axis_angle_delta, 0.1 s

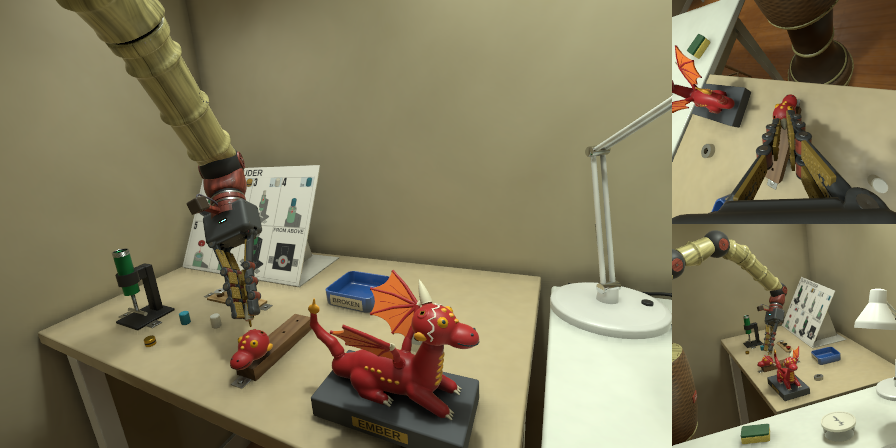R 484 356 92, -24 -58 -78, -61 71 -35, 9. Camera 276 -184 371, 58 77 -27, 77 -62 -11

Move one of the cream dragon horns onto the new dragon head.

position: 0.0 -0.2 -0.3; gripper: 0.0
